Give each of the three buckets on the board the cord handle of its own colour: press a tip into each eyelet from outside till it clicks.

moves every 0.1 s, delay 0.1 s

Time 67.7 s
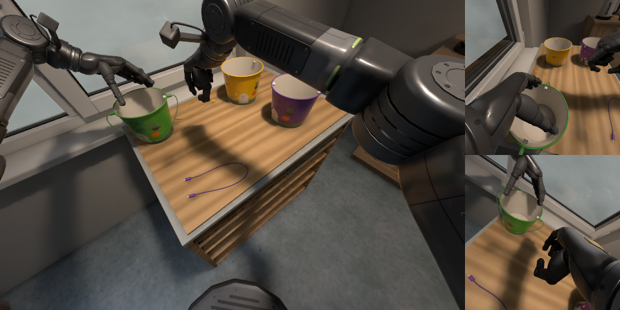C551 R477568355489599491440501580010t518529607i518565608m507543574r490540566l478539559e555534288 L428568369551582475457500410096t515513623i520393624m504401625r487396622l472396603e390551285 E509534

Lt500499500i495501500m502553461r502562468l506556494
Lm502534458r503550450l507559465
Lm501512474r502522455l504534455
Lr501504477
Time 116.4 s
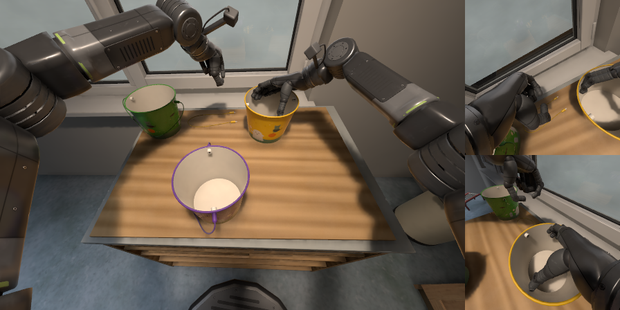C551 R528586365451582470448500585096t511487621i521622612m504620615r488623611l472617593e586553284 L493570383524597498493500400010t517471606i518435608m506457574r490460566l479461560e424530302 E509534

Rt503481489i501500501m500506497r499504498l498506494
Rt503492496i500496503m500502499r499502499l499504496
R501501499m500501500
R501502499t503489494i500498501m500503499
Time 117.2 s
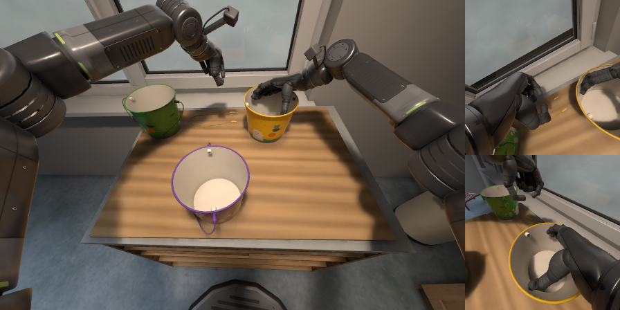C551 R528586365451582470448500585096t513487620i521621613m505621614r488624610l472617592e586554284 L493570383524597498493500400010t517471606i518435608m506457574r490460566l479461560e424530302 E509534

hold
Rt502483492
hold
Ri500501499m499504498
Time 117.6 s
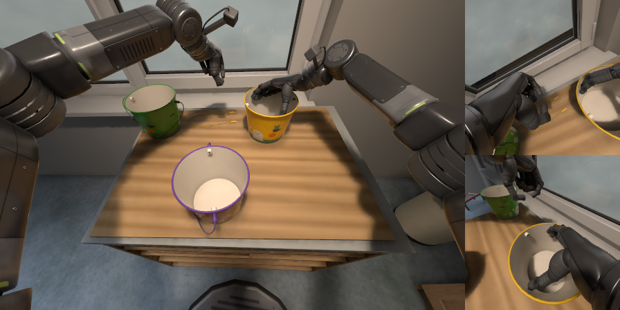C551 R528586365451582470448500585096t514487621i521623613m505621615r488623610l472616593e586554284 L493570383524597498493500400010t517471606i518435608m506457574r490460566l479461560e424530302 E509534

hold
hold
R502497498500502500500t501482491 L501506499
R504492497500505500500 L502516498
R508486495500512500500 L503532498
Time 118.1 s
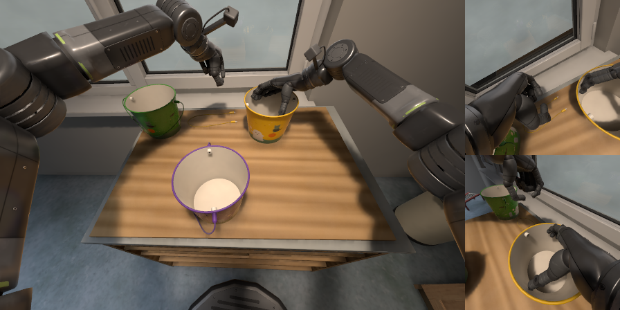C551 R529586365451582471449500586096t513487621i520622613m505620615r488623610l472616593e588554283 L493572383524597498493500400010t517471606i518435608m506457574r490460566l479461560e424531302 E509534

R511484493500519500500 L505543498e502517504
R514489492500525500500 L505552497
R516495492500527500500e536482477 L506554497
R515504492500525501500 L505552497
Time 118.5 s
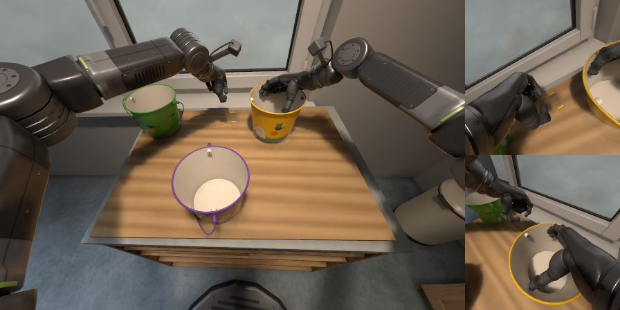C551 R533582363445582485475500597096t512487621i520622613m505620615r488623610l472617593e602549275 L495590382524597498493500400010t517471606i518435608m506457574r490460566l479461560e424539304 E509534

R512508493500522501500 L504545498
R507511495500515500500 L502530499
R504510497500508500500 L500518499e505508502
R501509498500503500500 L499508499
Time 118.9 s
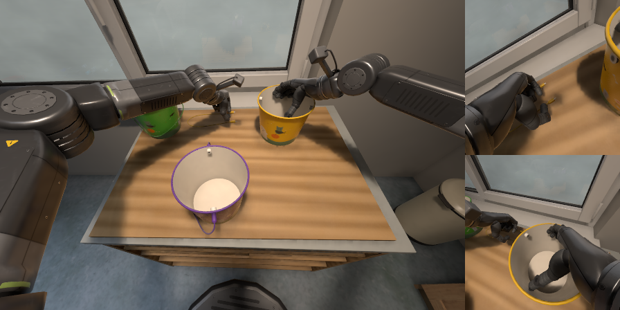C551 R537585361443582501501500600096t512487621i520622613m505620615r488623610l472617593e608544270 L496606382524597498493500400010t517471606i518435608m506457574r490460566l479461560e425545305 E509534

R501505499
R500505499
hold
hold
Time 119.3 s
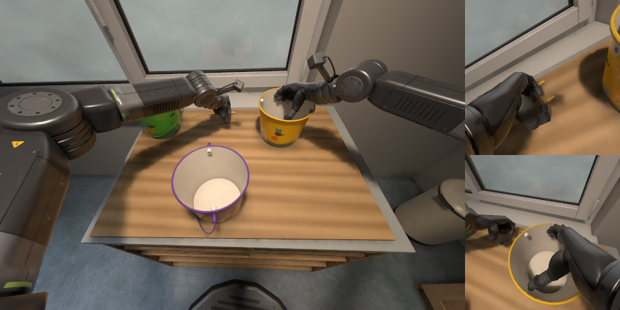C551 R538586362442582502502500600096t514487621i520622613m505620615r488622611l472616593e609545270 L496608382524597498493500400010t517471606i518435608m506457574r490460566l479461560e425546305 E509534

R499504498
hold
L501499500
L503502501
L505506502
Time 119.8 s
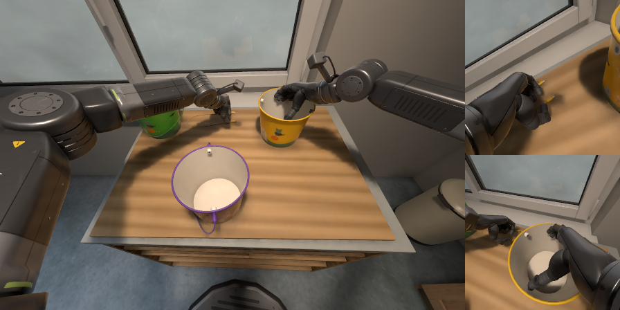C551 R538586362442582501502500600096t514487621i521622612m505620615r488622611l472616593e609545270 L497608382524597498493500400010t517471606i518435608m506457574r490460566l479461560e426546305 E509534

L507510503
L507511503
L504511502
L502509500
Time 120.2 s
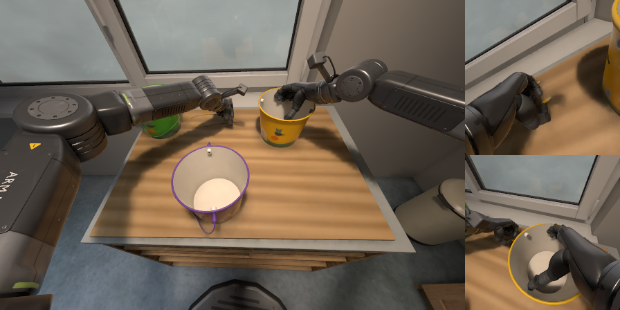C551 R538586362442582501502500600096t514487621i521622612m505620615r488622611l472616593e608545270 L499613384524597498493500400010t517471606i518435608m506457574r490460566l479461560e429549306 E509534

L501506499
L500503499
L499501500500499500500
hold
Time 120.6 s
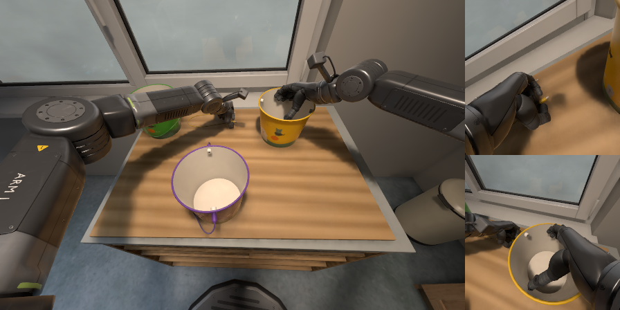C551 R538586362442582501502500600096t514487621i521622612m505620615r488622611l472616593e609545270 L499615384524597498493500400010t517471606i518435608m506457574r490460566l479461560e430550306 E509534

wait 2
Lt500495500i500505500
hold
Li500505500
Li500505500
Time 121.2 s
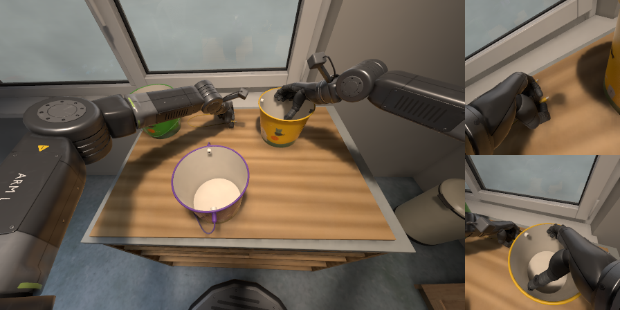C551 R538586362442582502502500600096t514487621i521622612m505620615r488622611l472616593e609545270 L499615384524597498494500400004t517467606i518439608m506457574r490460566l479461560e430550306 E509534

Lt500499500i501505500
Lt500498500i501505500
Lt500497500i501506500
Lt500501500i500501500
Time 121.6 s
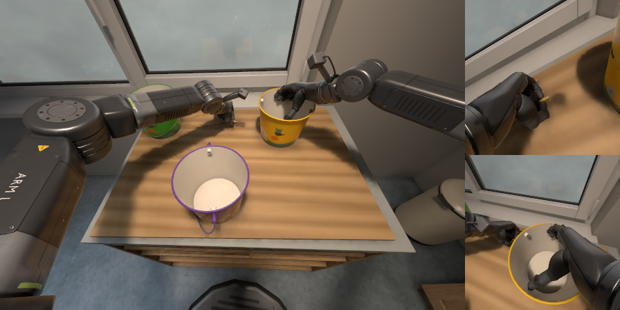C551 R538586362442582502502500600096t514487621i521622612m505620615r488622611l472616593e609545270 L499615384524597498494500400000t517465607i519444609m506457574r490460566l479461560e430550306 E509534

Lt501493495i501508494m500500499r500500499l500500499
Lt502483489i503516488m500500497r500500497l500500497
Lt504477484i505520483
Lt503480487i504519486m500500497r500500497l501500497
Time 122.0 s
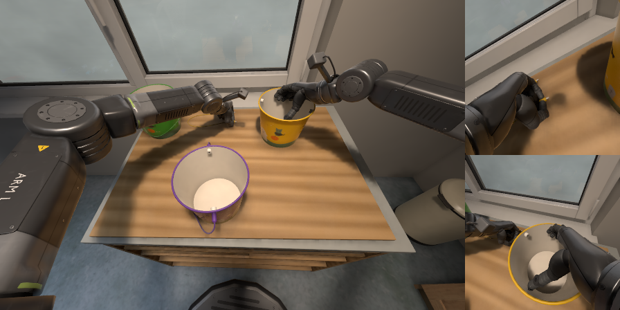C551 R538586362442582501502500600096t514487621i521622612m505620615r488622611l472616593e609545270 L499615384524597498494500400000t517463605i519446607m506457572r490460564l479461558e430550306 E509534

Lt502483490i503517489m500500497r500500497l501499497
Lt501488494i502513493m500500497
Lt501491495i502510494m500500497r500500497l500500498
Lm500500497l500500498
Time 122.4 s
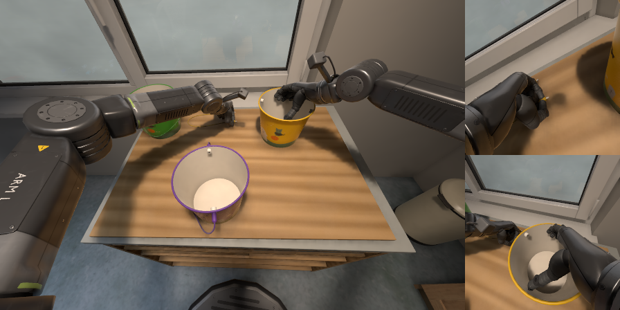C551 R538586362442582501502500600096t514487621i521622612m505620615r488622611l472616593e609545270 L499615384524597498494500400000t517463606i520446608m506457568r491460560l479460555e430550306 E509534

Lm500500497r499499497l500500498
hold
Lm500499498l500499498
hold
Lm500499498r500499499l500499499
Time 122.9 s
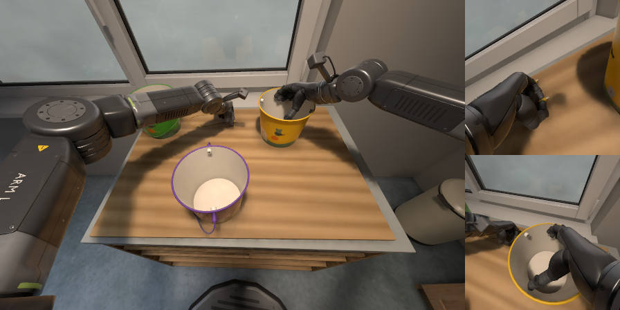C551 R538586362442582501502500600096t514487621i521622612m505620615r488622611l472616593e609545270 L499615384524597498494500400000t517463606i519446608m506456564r490459557l478459551e430550306 E509534

hold
hold
L500494498500501500500r500499499
L501488498500502500500
L504474497501506501500
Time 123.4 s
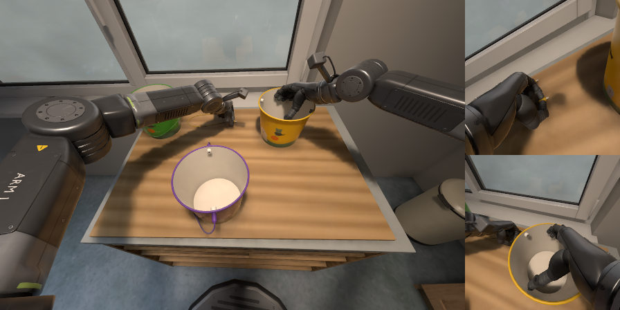C551 R538586362442582501502500600096t514487621i521622612m505620615r488622611l472616593e609545270 L499613384524597498492500400000t517463606i519446608m506455562r490458556l478459551e429549306 E509534

L509463496501510501500e502484500
L514452494501514502500
L518448492500517503500
L523451490500518503500
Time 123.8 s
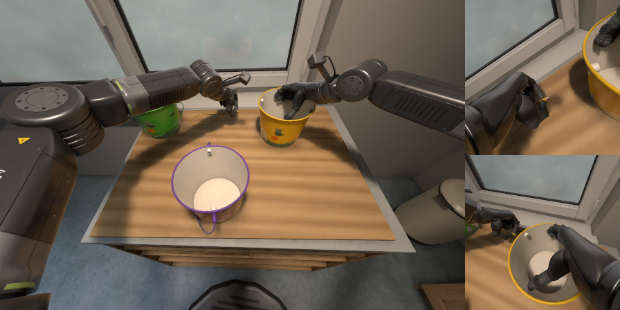C551 R538586362442582501502500600096t514487621i521622612m505620615r488622611l472616593e609545270 L504597382521598495475501403000t517463606i519446608m506455562r490457556l478459551e430542306 E509534

L526460488501517502500
L524475488501513502500
L519486491500509501500
L511494495500505500500
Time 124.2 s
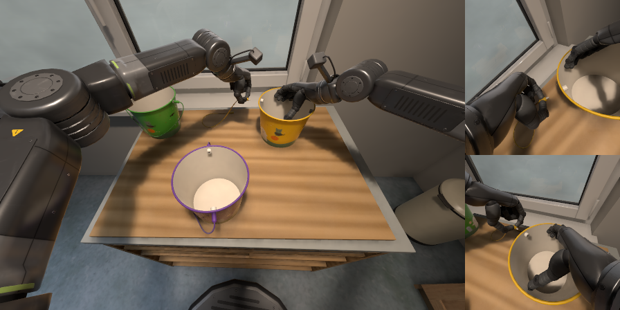C551 R538586362442582502502500600096t514487621i521622612m505620615r488622611l472616593e608545270 L513585377517598492457500410000t517463606i519446608m506455562r490457556l478459551e435539306 E509534

hold
hold
L499499499
hold
L501499498
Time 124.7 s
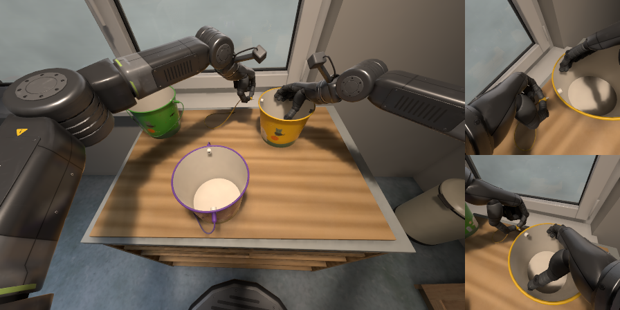C551 R538586362442582501502500600096t514487621i521622612m505620615r488622611l472616593e609545270 L514585377517598492456501410000t517463606i519446608m506455562r490457556l478459551e436539306 E509534

L505499496500499501500e507496500
L508499495501499502500
L510498494
L509499495
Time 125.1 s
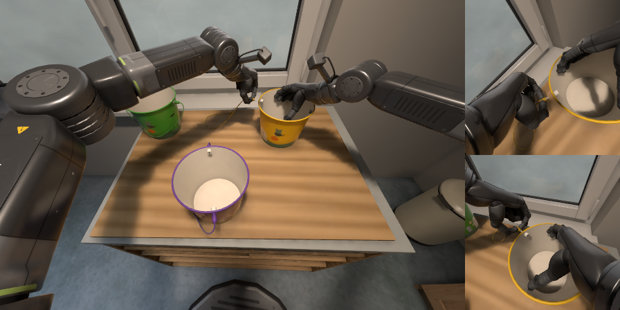C551 R538587362442582502502500600096t514487621i521622612m505620615r488622611l472616593e608545270 L517585376515599493457501410000t517463606i519446608m506455562r490457556l478459551e438538306 E509534

L507499496500500501500
L504499497
L502498498
L501497498
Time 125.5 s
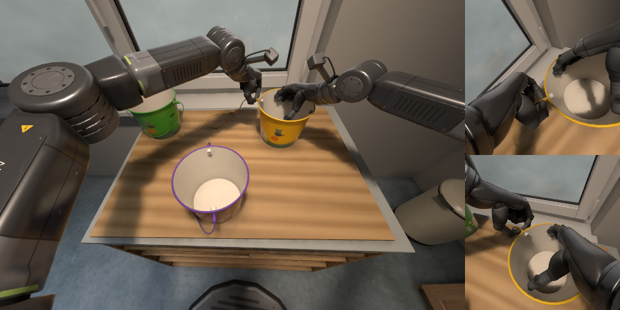C551 R538587362442582501502500600096t514487621i520622612m505620615r488622611l472616593e608545270 L519585375514599493457500410000t517463605i519446608m506455562r490457556l478459551e440537306 E509534

L501497498
L502497498
L503499497
L504500496t502488494i503513491
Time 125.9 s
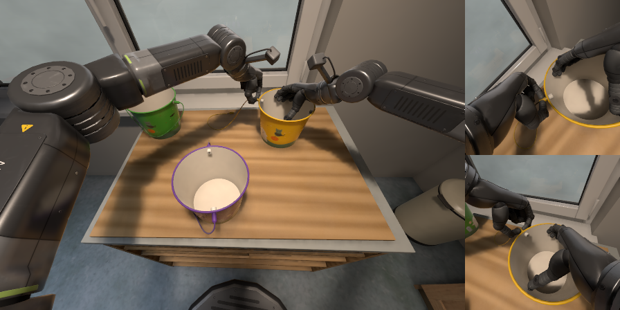C551 R538587362442582502502500600096t514487621i520622613m505620615r488622611l472616593e609545270 L520584375514599493457500410000t517463605i519446608m506455562r490457556l478459551e440537306 E509534

L506500495t503485492i504515489
L508500494t503483491i504517487
L510500493t504481489i505519485
L510500493t504479487i505521483
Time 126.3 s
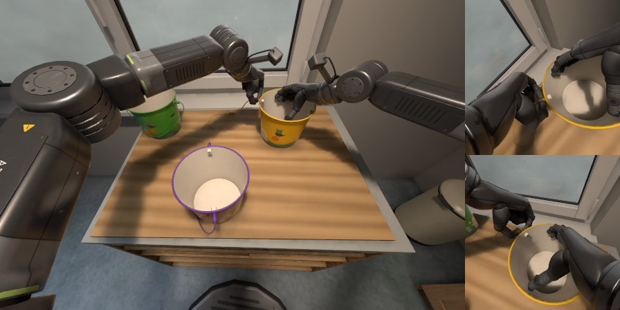C551 R538587362442582502503500600096t513487620i520622613m504619615r488622611l472616593e609545270 L521584374514599494457500410000t516463605i519446608m506455562r490457556l478459551e441537306 E509534

Lt505478486i506522482
hold
hold
hold
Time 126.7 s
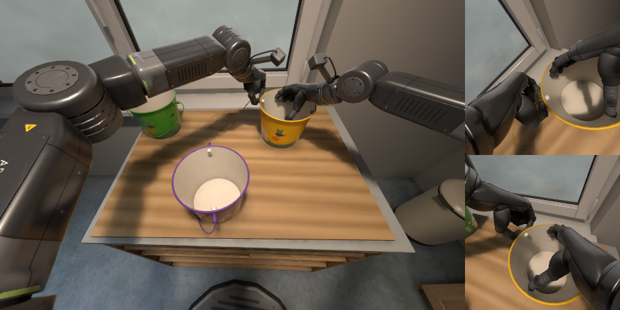C551 R538587362442582502503500600096t513487620i520622613m504619615r488622611l472616593e609545270 L522585373514599494457500410000t516463605i519446608m506455562r490457556l478459551e441537306 E509534

hold
L502499497
L500500499
L498500500
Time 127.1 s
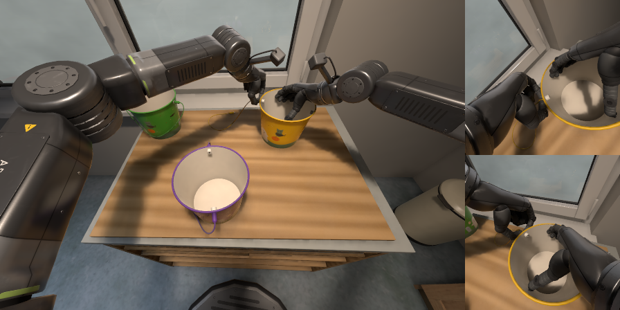C551 R538587362442582502503500600096t513487620i520622613m504619615r488622611l472616593e609545270 L522585373514599493457500410000t516463606i519446608m506455562r490457556l478459551e441537306 E509534

L496499501
hold
Lt504480487i505520483
L498499500t503484490i504517486m500499499r500499499l500499499
Lt502488494i503513490m500499498r500499498
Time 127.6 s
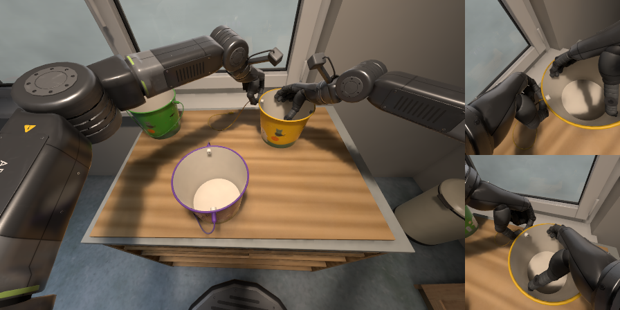C551 R538587362442582501502500600096t513487621i520622613m504619615r488622611l472616593e608545270 L521585374514599493456500410000t517463606i519446608m506455562r490457556l478459551e441537306 E509534

Lt502491495i503511492m500499499
Li502511492r499500500
Lm500500501
Lt500495498i501506497r500500501
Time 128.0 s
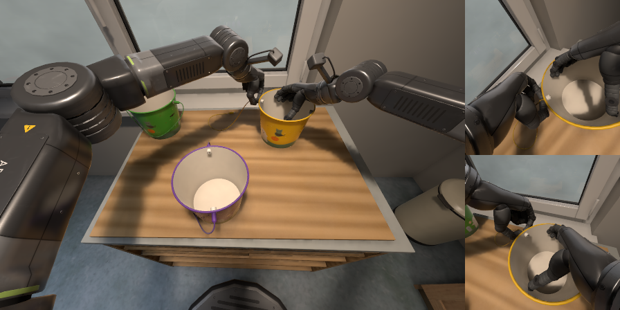C551 R538587362442582501502500600096t513487621i520622613m505619615r488622611l472616593e608545270 L521585374514599493456500410000t518464606i519447608m506454561r490457555l478458550e440537306 E509534

Lt499500500i499500500m500500499r501500499
Lt500501500i500499500m500500499
Lt500501500i500498500
Lt500502500i499498500
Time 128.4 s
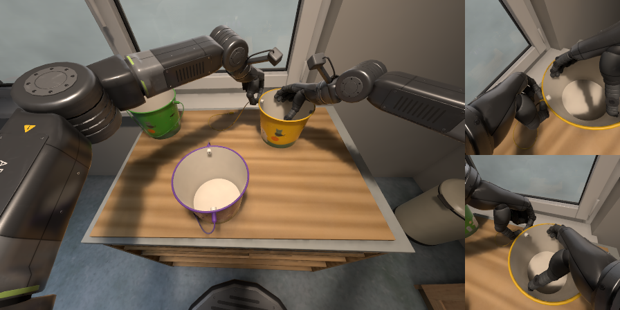C551 R538587362442582501502500600096t513487621i520622613m505619615r488622611l472616593e608545270 L521585374514599493457500410001t518465606i519445608m506454561r491457554l478458550e441537306 E509534

Lt500503500i499497500m500500501r500500501
Lt500508500i499491499m500501505r500501502l500502503
Lt500505500m500502508r499502505l501503504
Lt500502500m500500507r499502508l500502504
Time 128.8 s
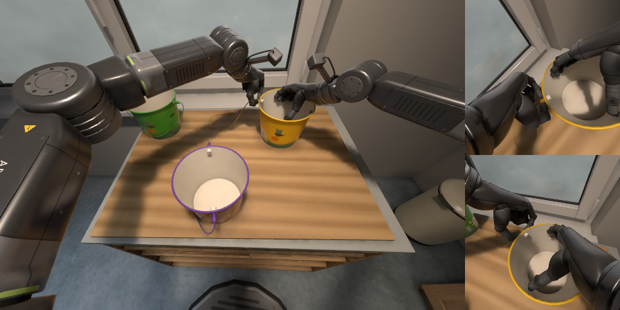C551 R538587362442582501502500600096t513487620i520622613m505619615r488622611l472616593e608545270 L521585374514599493457500410011t518472606i518437608m506456566r490458557l478460552e440537306 E509534

Lt500499500m500500506l501502504
Lm500501505r500500503l501501505
Lm500501504r500500502
Lm500500502r500500502l500499503
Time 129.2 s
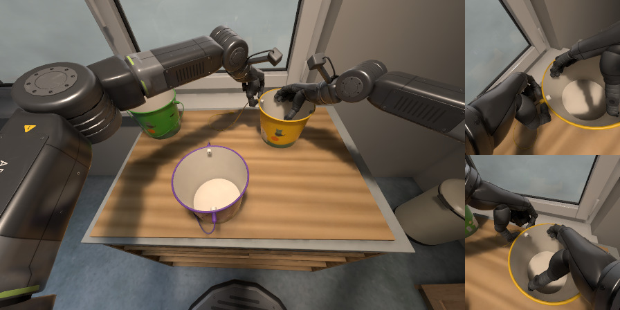C551 R538587362442582501502500600096t513487620i520622613m505619615r488622611l472616593e608545270 L521585374514599493457500410010t518471606i518435607m506457573r490459563l479461558e440537306 E509534

Lm500500502r500500502l500500501
Lm500500501r500500502l500500501
L499498499
L498493500
L496487501
L492483504500497499500
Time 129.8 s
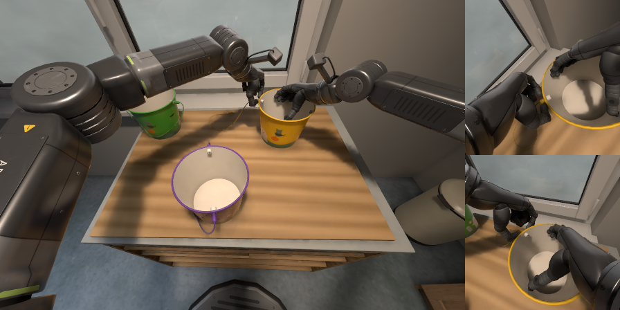C551 R538587362442582501502500600096t513487620i520622613m505619615r488622611l472616593e608545270 L521583374514599493457500410010t518471606i518435607m506457574r490459566l478461560e440537306 E509534

L485484508500493499500e497491498
R498503499500499499500 L478494513500487499500e495492498
R498502498500497499500 L472510517500479498500
R499502498500491499500 L470525520499473497500
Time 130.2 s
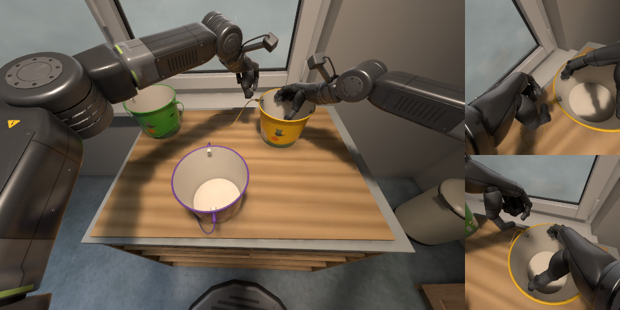C551 R538587362443582501501500600096t513487621i520622613m505619615r488622611l472616593e608545271 L514579378516599495468500405010t518471606i518435607m506457574r490459566l478461560e438533305 E509534

R500501498500484500500 L468533522499469497500
R501500498500476500500 L468536522500467497500
R501499497500471500500 L468537522501466497500
R501499497501470500500 L471536520501469498500e514516503
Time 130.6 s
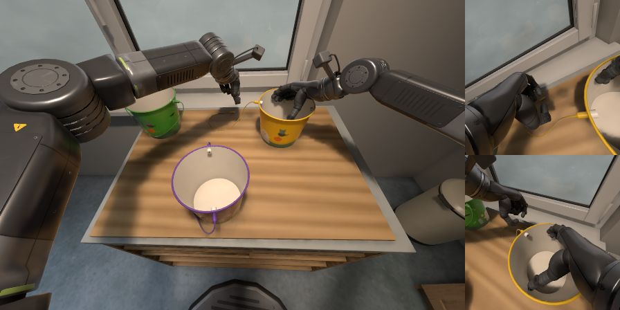C551 R538587361445582487478501597096t514487621i520622613m505619615r488622611l472616593e604552274 L502593388521598502511500401010t518471606i518435607m506457574r490459566l478461560e438538306 E509534

R501500497501471501500 L475534517501474498500
R501500497501477501500 L483527511501482499500
R500501497500484501500 L489521506501489499500
R500501498500491500500 L496511502500495500500
